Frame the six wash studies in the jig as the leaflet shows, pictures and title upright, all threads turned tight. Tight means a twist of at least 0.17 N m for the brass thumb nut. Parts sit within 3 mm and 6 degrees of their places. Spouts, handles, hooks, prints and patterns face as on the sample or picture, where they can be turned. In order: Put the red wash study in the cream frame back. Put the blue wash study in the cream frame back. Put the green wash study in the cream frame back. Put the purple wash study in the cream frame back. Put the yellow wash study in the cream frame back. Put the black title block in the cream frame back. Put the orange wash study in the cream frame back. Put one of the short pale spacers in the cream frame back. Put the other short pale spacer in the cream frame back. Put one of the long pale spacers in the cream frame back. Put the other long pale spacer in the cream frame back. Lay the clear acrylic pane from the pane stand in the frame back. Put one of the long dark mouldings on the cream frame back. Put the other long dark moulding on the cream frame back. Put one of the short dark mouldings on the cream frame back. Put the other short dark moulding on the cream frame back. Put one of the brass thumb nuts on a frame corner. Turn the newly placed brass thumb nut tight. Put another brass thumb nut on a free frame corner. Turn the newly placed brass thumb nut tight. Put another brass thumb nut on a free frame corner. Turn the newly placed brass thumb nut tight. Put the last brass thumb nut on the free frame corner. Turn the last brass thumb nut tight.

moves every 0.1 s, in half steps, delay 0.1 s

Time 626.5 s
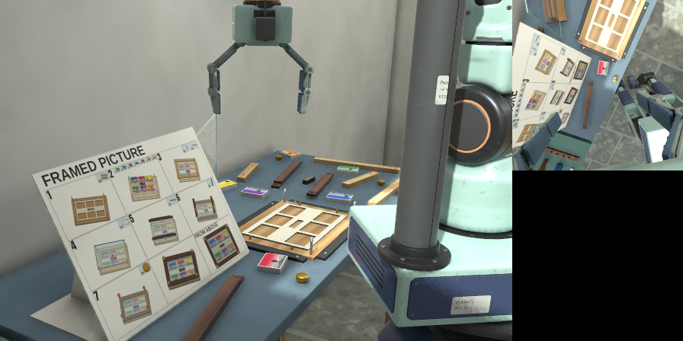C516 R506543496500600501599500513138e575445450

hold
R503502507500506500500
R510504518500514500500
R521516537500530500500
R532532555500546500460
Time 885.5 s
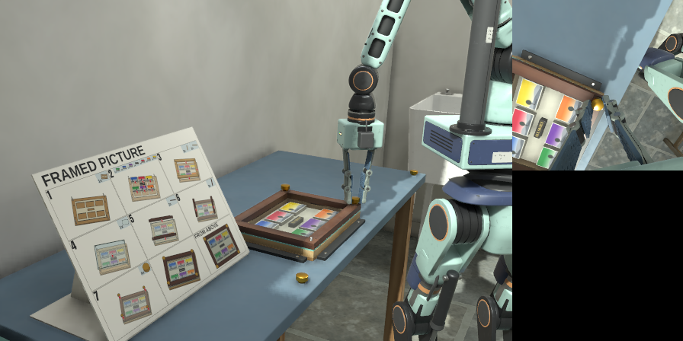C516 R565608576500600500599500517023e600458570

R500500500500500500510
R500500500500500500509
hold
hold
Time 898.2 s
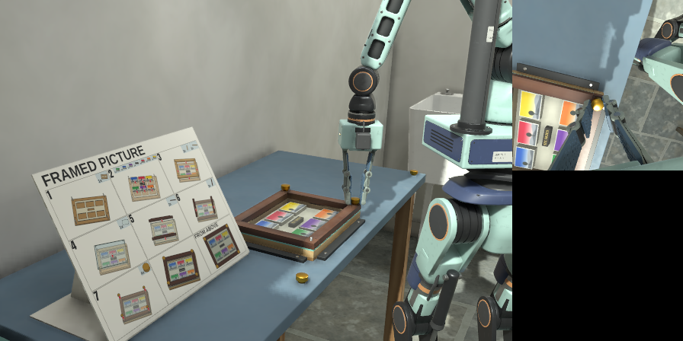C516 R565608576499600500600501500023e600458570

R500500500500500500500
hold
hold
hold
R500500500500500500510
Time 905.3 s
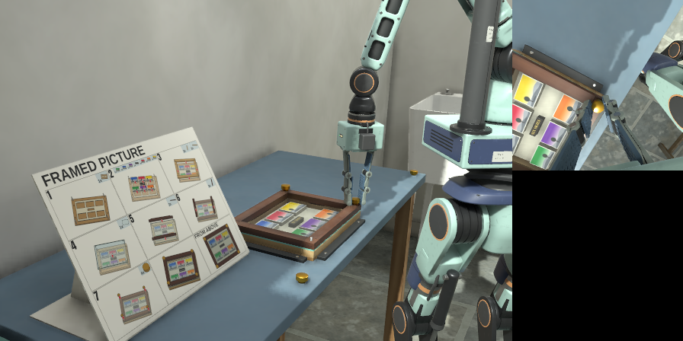C516 R565609576499600500597501525022e599458573

hold
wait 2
R500500500500500500510
R500500500500500500509
hold
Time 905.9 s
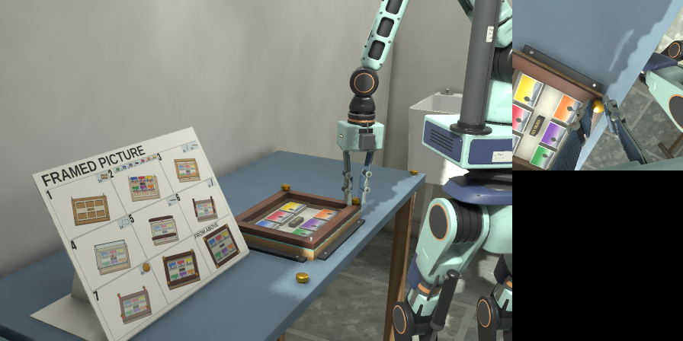C516 R565609576499600500597501525028e599458573

R500502500
R500502500500500500480
hold
hold
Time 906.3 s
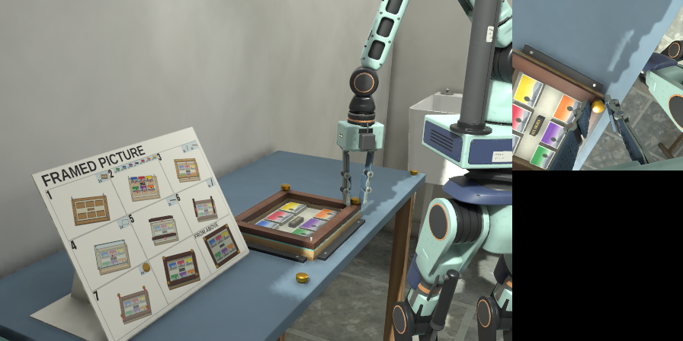C516 R565609576499600500597501525023e598458573

hold
hold
hold
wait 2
R500500500500500500510
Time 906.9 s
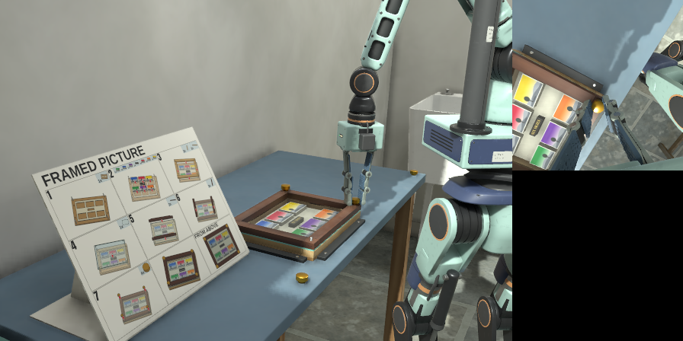C516 R565609576499600500597501525022e598458573

R500500500500500500509
hold
hold
R500502500500500500480
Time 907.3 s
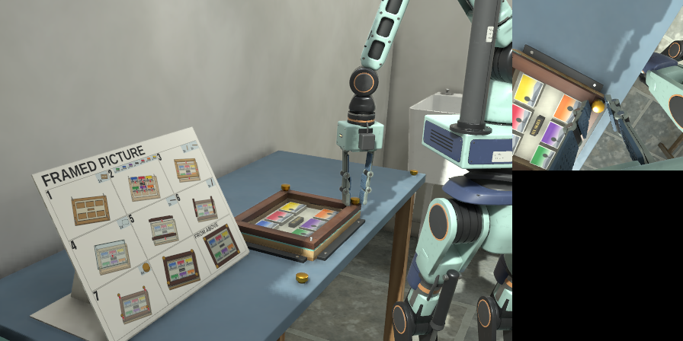C516 R565609576499600500597501525031e599458573

hold
hold
hold
hold
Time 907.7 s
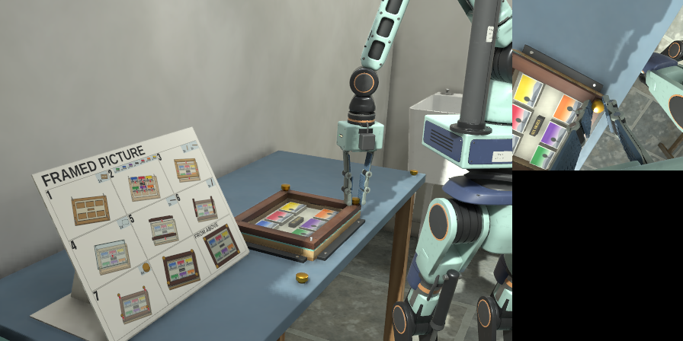C516 R565609576499600500597501525022e598458573

hold
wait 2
R500500500500500500510
R500500500500500500509
hold
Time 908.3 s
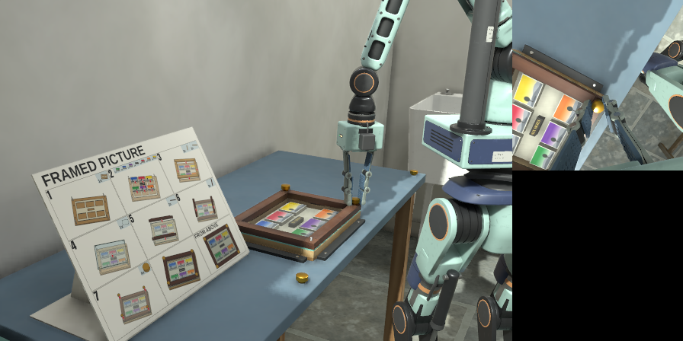C516 R564609576499600500597501525029e599458573

hold
R500502500500500500480
hold
hold
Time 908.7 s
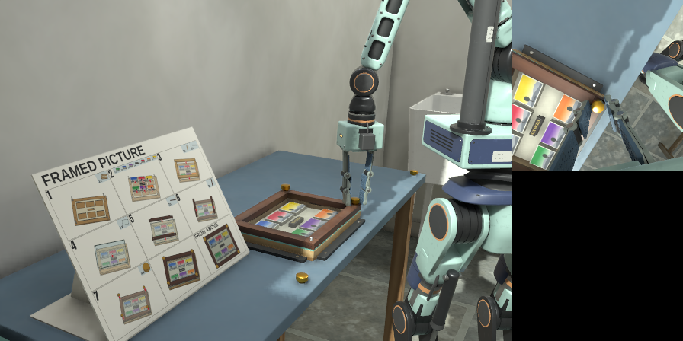C516 R565609576499600500597501525023e598458573

hold
hold
hold
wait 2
R500500500500500500510
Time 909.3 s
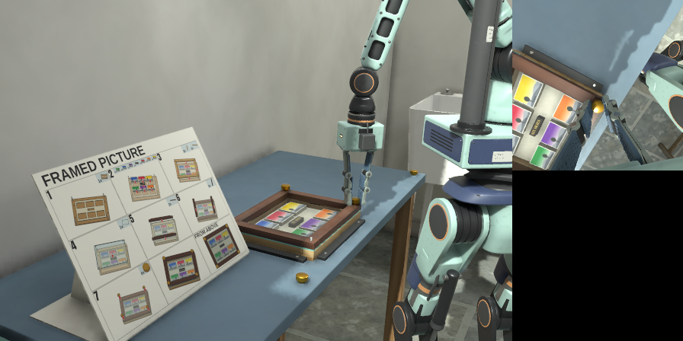C516 R565609576499600500597501525022e598458573

R500500500500500500509
hold
hold
R500502500500500500480
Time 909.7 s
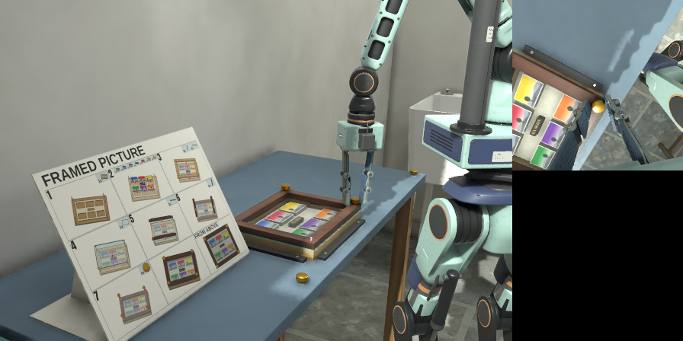C516 R565609576499600500597501525031e599458573

hold
hold
hold
hold
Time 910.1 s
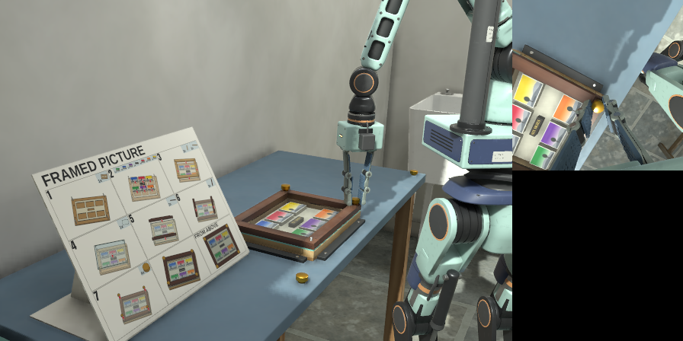C516 R565609576499600501597501525022e598458573

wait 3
R500500500500500500510
R500500500500500500509
hold
hold
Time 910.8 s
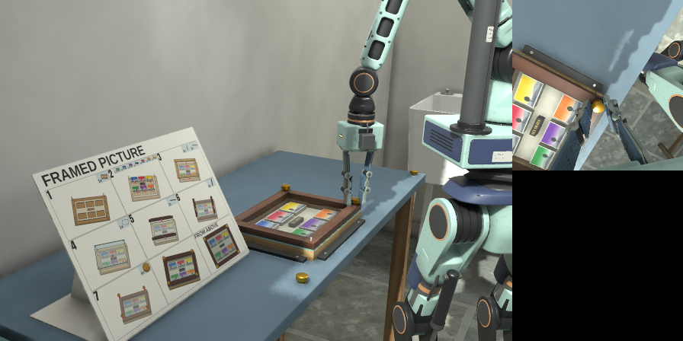C516 R564609576499600500597501525031e599458573

R500502500500500500480
hold
hold
hold
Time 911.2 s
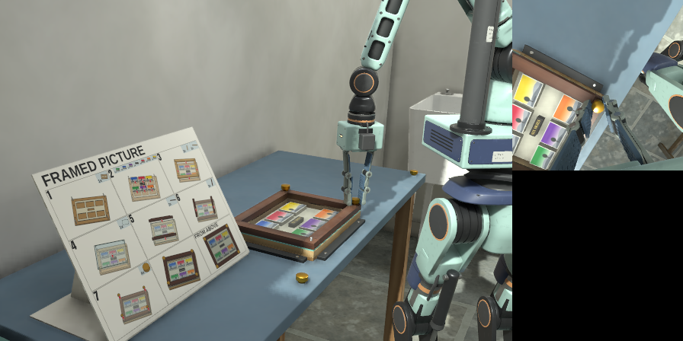C516 R565609576499600500597501525023e598458573

hold
hold
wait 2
R500500500500500500510
R500500500500500500509
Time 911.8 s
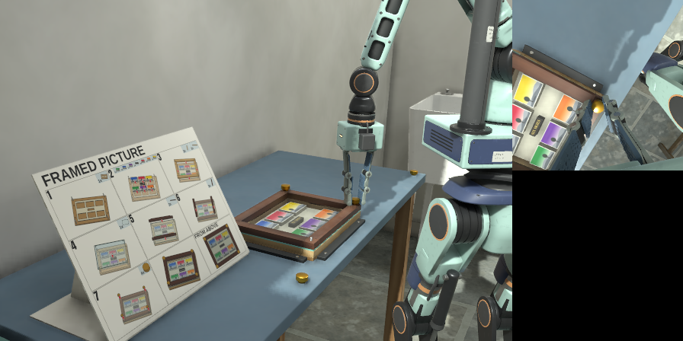C516 R565609576499600500597501525022e598458573

hold
hold
R500502500500500500480
hold
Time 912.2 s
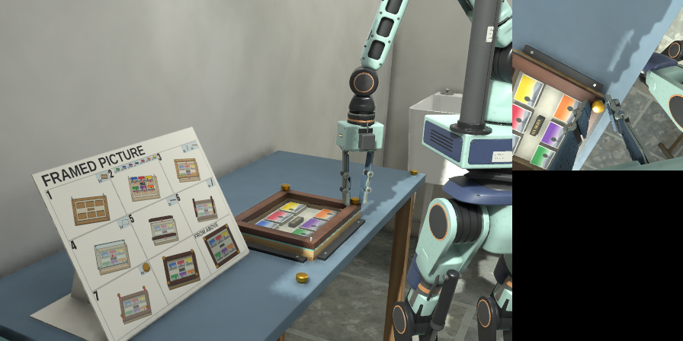C516 R565609576499600500597501525030e599458573

hold
hold
hold
hold
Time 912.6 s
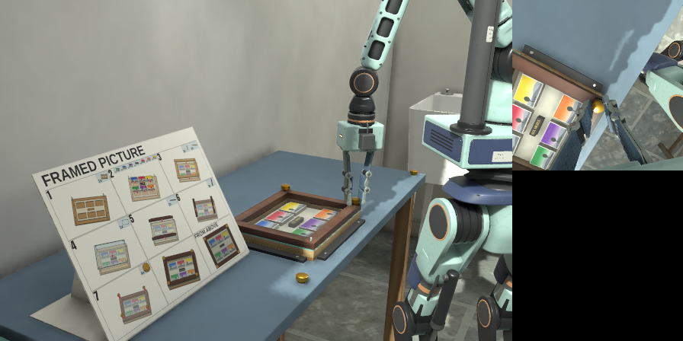C516 R565609576499600500597501525022e598458573

hold
hold
R500500500500500500510
R500500500500500500509
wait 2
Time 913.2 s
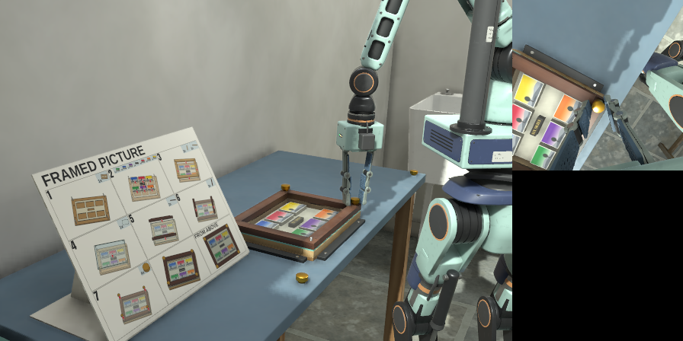C516 R564609576499600500597501525031e599458573

R500502500500500500480
hold
hold
hold
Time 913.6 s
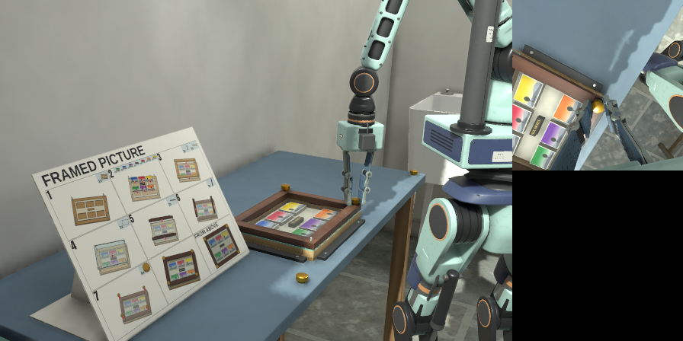C516 R565609576499600500597501525023e598458573

hold
hold
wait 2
R500500500500500500510
R500500500500500500509
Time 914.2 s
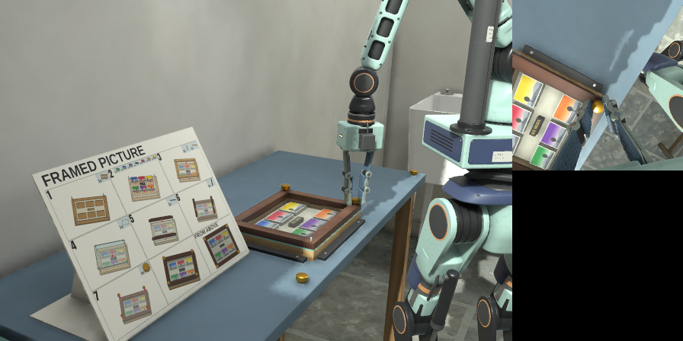C516 R565609576499600500597501525022e598458573

hold
hold
R500502500500500500480
hold
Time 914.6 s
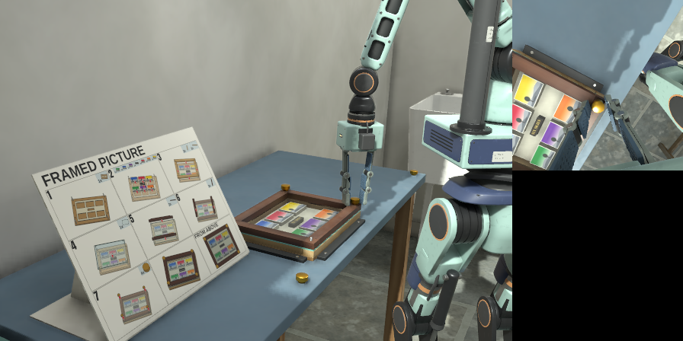C516 R565609576499600500597501525030e598458573

hold
hold
hold
hold
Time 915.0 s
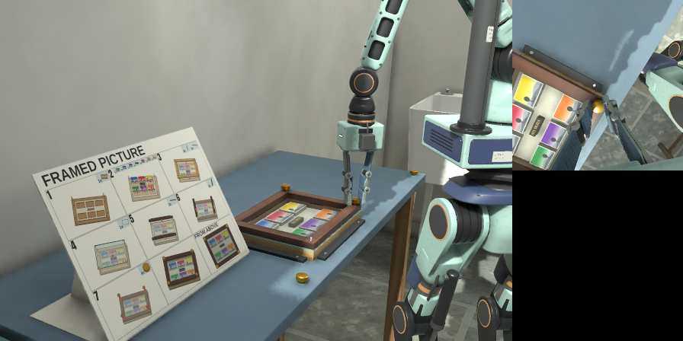C516 R565609576499600500597501525022e598458573

hold
hold
R500500500500500500510
R500500500500500500509
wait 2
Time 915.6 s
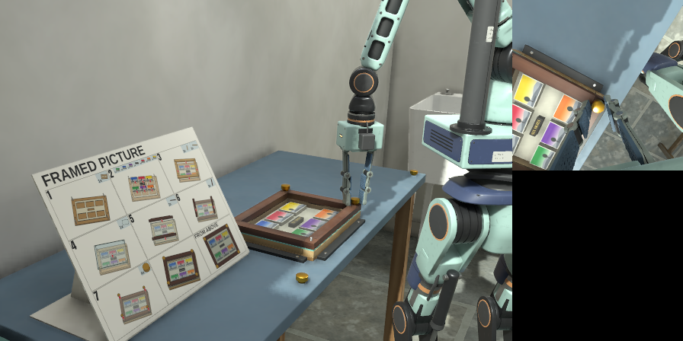C516 R565609576499600500597501525031e599458573

R500502498500500500480
hold
hold
hold
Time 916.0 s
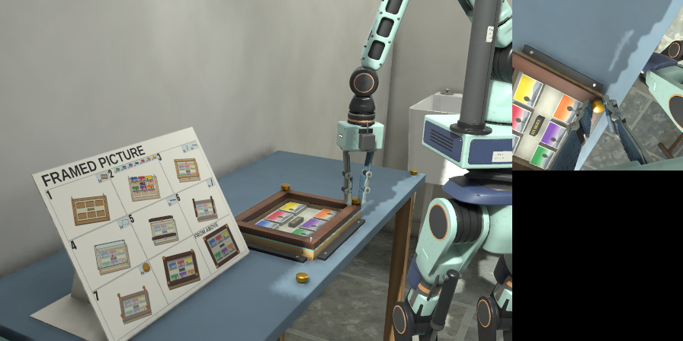C516 R565609576499600501597501525023e598458572

hold
hold
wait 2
R500500500500500500510
R500500500500500500509
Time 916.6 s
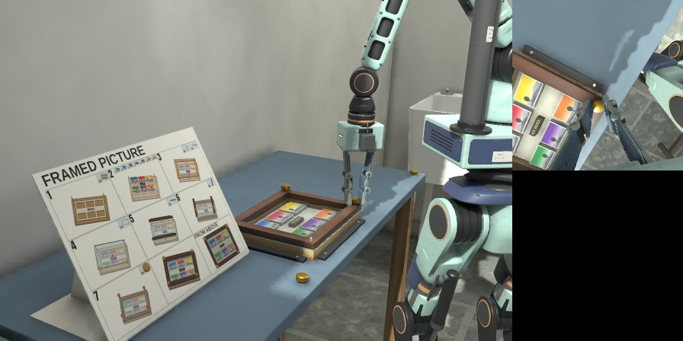C516 R565609576499600501597501525024e599458572

hold
hold
R500502500500500500480
hold
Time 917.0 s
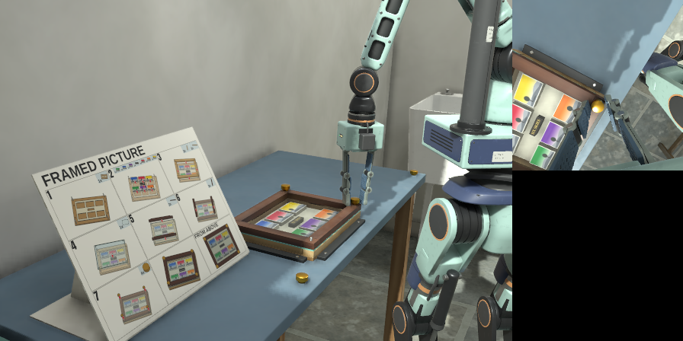C516 R565609576499600500597501525026e599458572

hold
hold
hold
hold
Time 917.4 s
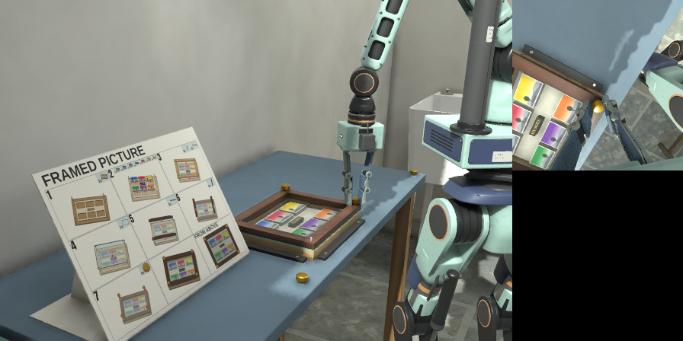C516 R565609576499600500597501525022e598458572

hold
hold
R500500500500500500510
R500500500500500500509
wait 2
R500502500500500500480
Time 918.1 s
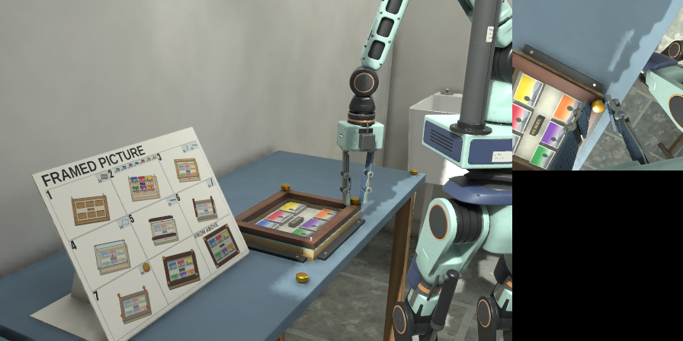C516 R565609576499600500597501525031e599458572

hold
hold
hold
hold
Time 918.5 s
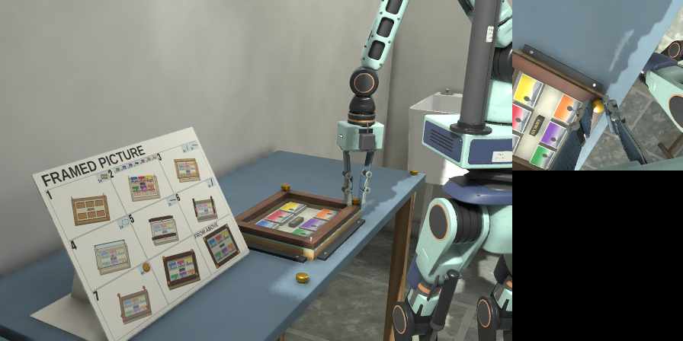C516 R565609576499600500597501525022e598458572

hold
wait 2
R500500500500500500510
R500500500500500500509
hold
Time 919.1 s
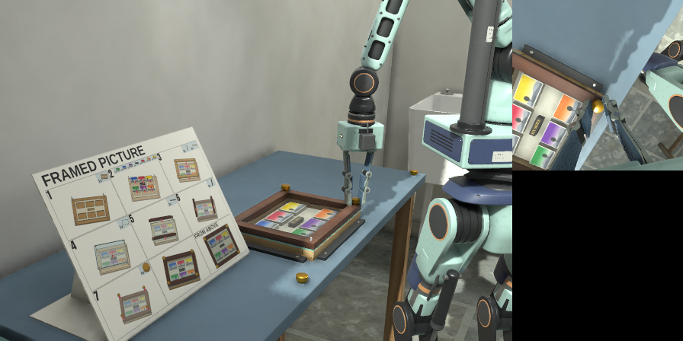C516 R565609576499600500597501525028e599458572

hold
R500502500500500500480
hold
hold
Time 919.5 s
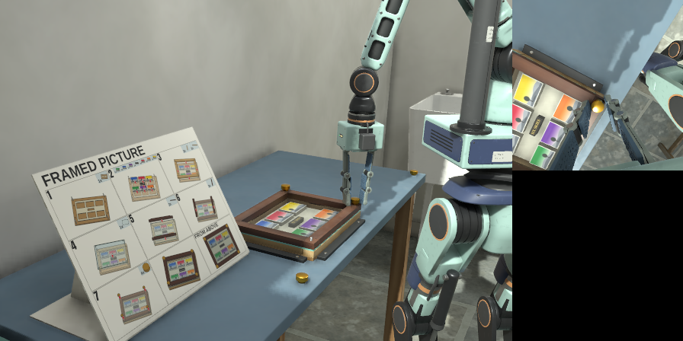C516 R565609576499600500597501525023e598458572

hold
hold
hold
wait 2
R500500500500500500510
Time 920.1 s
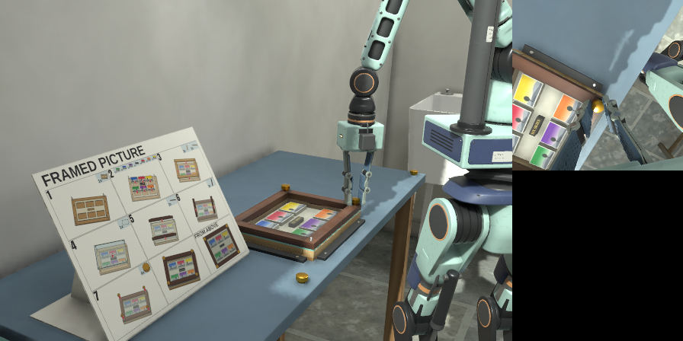C516 R565609576499600500597501525022e598458572

R500500500500500500509
hold
hold
R500502500500500500480
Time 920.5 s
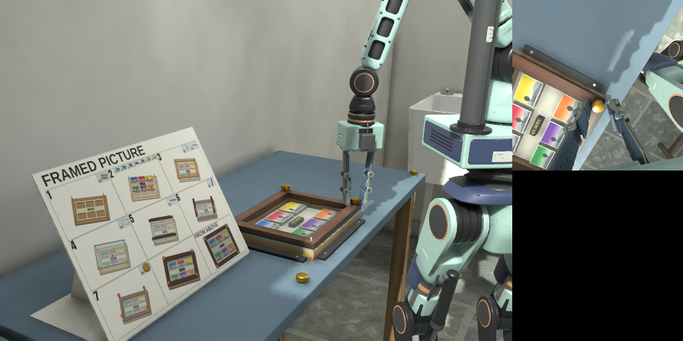C516 R565609576499600500597501525032e599458572

hold
hold
hold
hold
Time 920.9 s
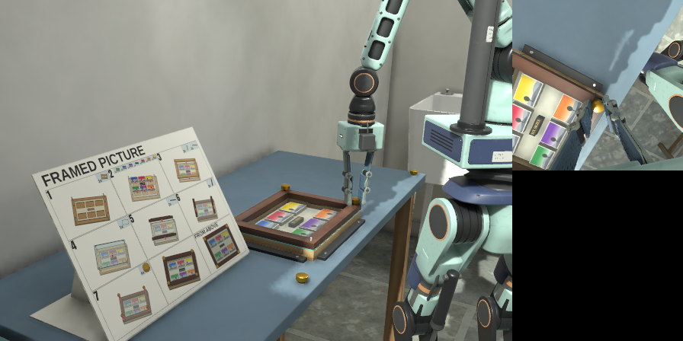C516 R565609576499600500597501525022e598458572

hold
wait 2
R500500500500500500510
R500500500500500500509
hold
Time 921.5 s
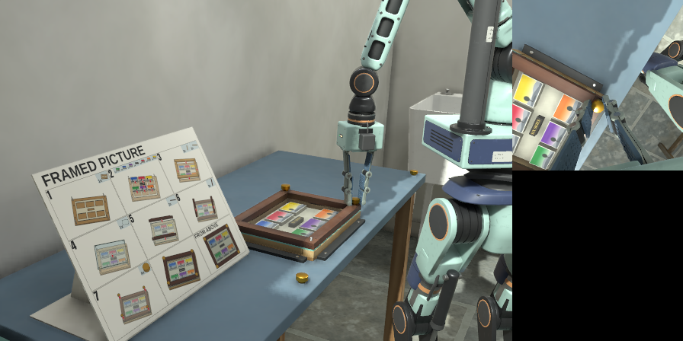C516 R565609576499600500597501525029e599458572

hold
R498502500500500500480
hold
hold
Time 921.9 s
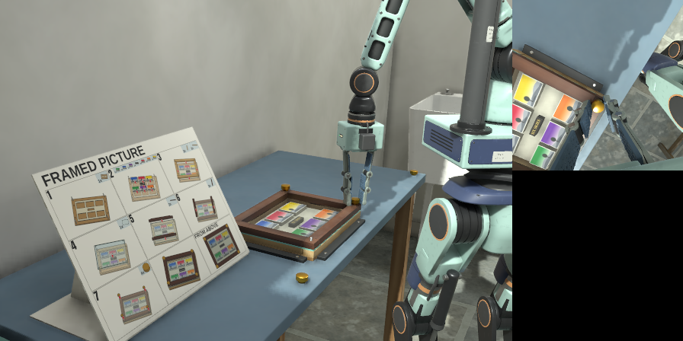C516 R565609576499600500597501525023e598458572

hold
hold
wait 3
R500500500500500500510
R500500500500500500509
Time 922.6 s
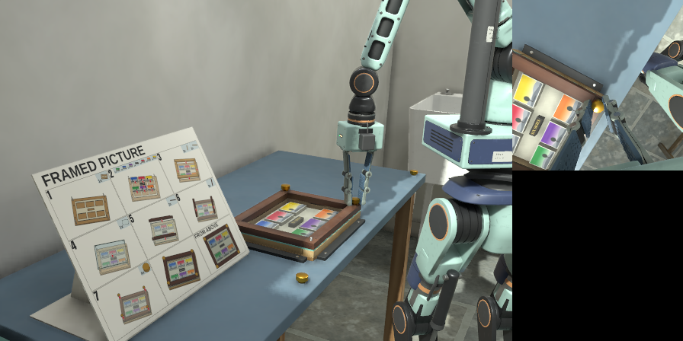C516 R565609576499600500597501525022e598458572

hold
hold
R500502500500500500480
hold
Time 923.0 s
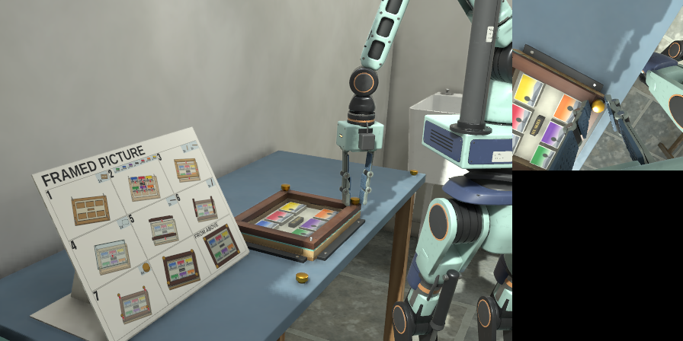C516 R565609576499600500597501525030e598458572

hold
hold
hold
hold
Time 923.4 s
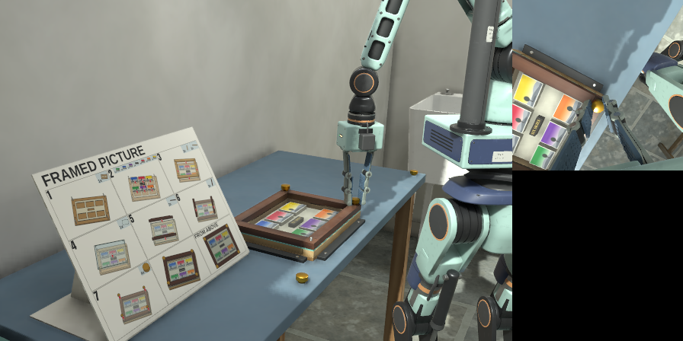C516 R565609576499600500597501525022e598458572

hold
hold
R500500500500500500510
R500500500500500500509
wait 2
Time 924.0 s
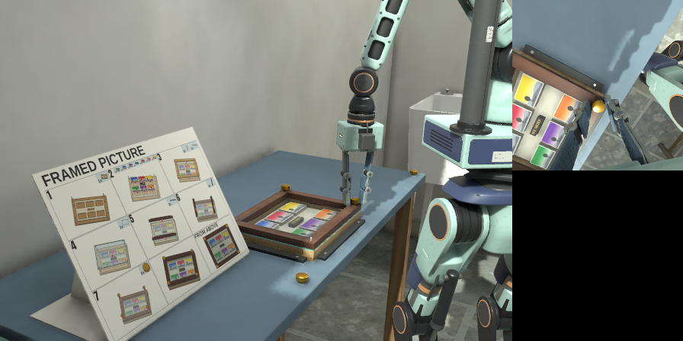C516 R564609576499600500597501525031e599458572

R502502500500500500480
hold
hold
hold
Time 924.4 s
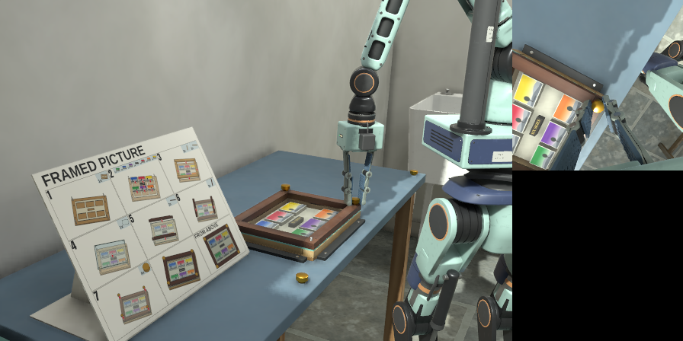C516 R565609576499600500597501525023e599458573

hold
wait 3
R500500500500500500510
R500500500500500500509
hold
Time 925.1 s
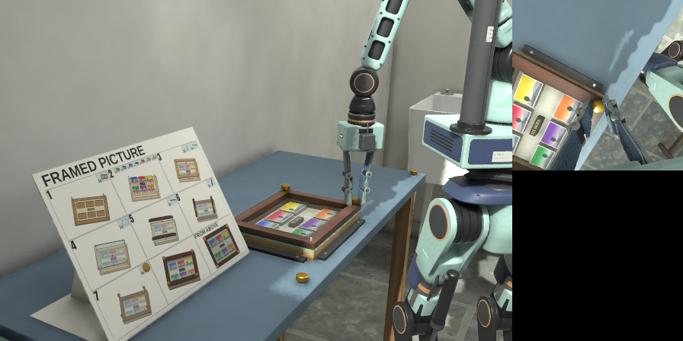C516 R565609576499600500597501525025e599458573

hold
R500502500500500500480
hold
hold
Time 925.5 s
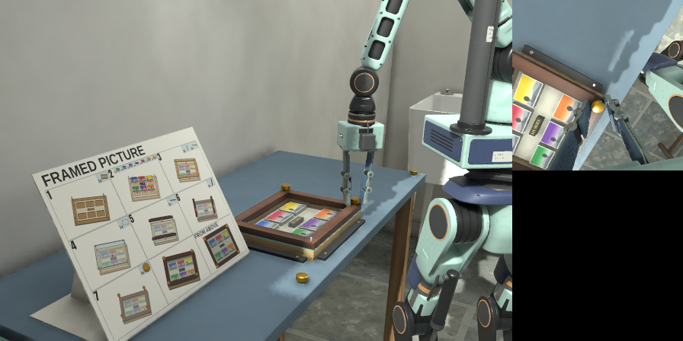C516 R565609576499600500597501525024e598458573

hold
hold
hold
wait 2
R500500500500500500510
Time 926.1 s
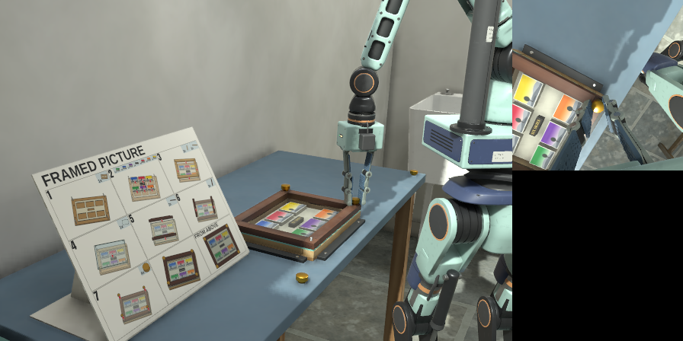C516 R565609576499600500597501525022e598458573

R500500500500500500509
hold
hold
R498502500500500500480
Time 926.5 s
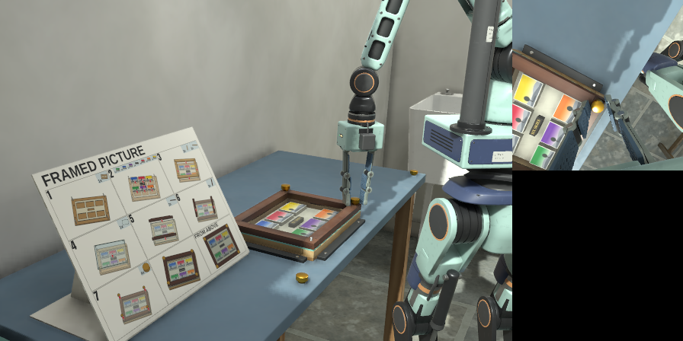C516 R565609576499600500597501525031e599458573

hold
hold
hold
hold
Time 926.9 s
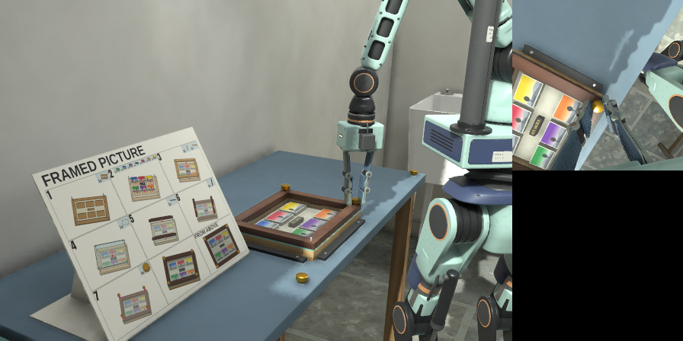C516 R565609576499600501597501525022e598458572

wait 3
R500500500500500500510
R500500500500500500509
hold
hold
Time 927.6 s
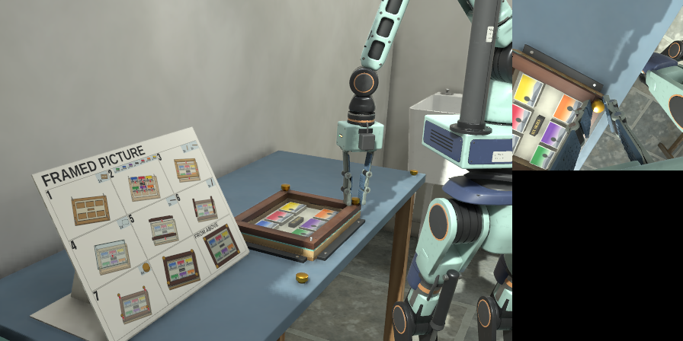C516 R564609576499600500597501525031e599458572

R500502500500500500480
hold
hold
hold
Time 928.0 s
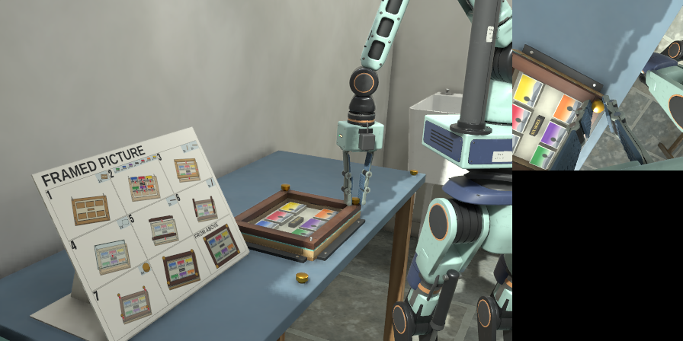C516 R565609576499600500597501525023e598458573

hold
hold
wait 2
R500500500500500500510
hold
